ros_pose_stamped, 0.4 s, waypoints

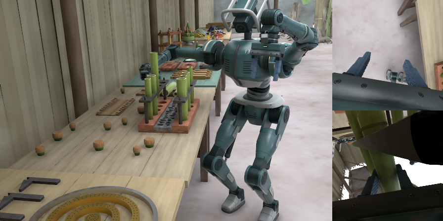R 426 -331 964, 50 87 -1, -87 50 0, 39. L 584 379 1074, 18 -2 -98, 3 -100 2, 77. Base. Camera 1745 952 1350, -70 -65 -30, -67 74 -5
right_pose: {position: {x: 0.4257, y: -0.3307, z: 0.9644}, orientation: {x: -0.356, y: 0.614, z: 0.353, w: 0.610}}
right_gripper: {position: 0.0388}
left_pose: {position: {x: 0.5844, y: 0.3789, z: 1.0744}, orientation: {x: 0.996, y: 0.014, z: 0.089, w: 0.009}}
left_gripper: {position: 0.0766}
base: {forward: 0.0000, left: 0.0000, turn_left: 0.000}

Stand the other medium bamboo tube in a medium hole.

right_pose: {position: {x: 0.4253, y: -0.3317, z: 0.9595}, orientation: {x: -0.355, y: 0.618, z: 0.353, w: 0.605}}
right_gripper: {position: 0.0524}
left_pose: {position: {x: 0.5849, y: 0.3787, z: 1.0747}, orientation: {x: 0.996, y: 0.014, z: 0.088, w: 0.009}}
base: {forward: 0.0000, left: -0.0001, turn_left: 0.000}
